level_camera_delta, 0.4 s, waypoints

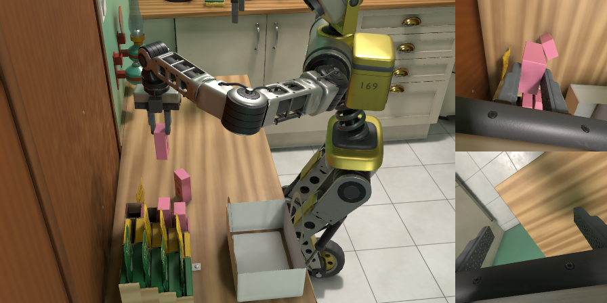R 36 641 1714, 0 100 0, -21 0 -98, 110. L -177 715 1081, -1 100 1, 100 1 -5, 27. Base. Camera 949, 0 59 81, 100 0 0

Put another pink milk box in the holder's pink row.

R500500500 L481512337499483500499 B500500500
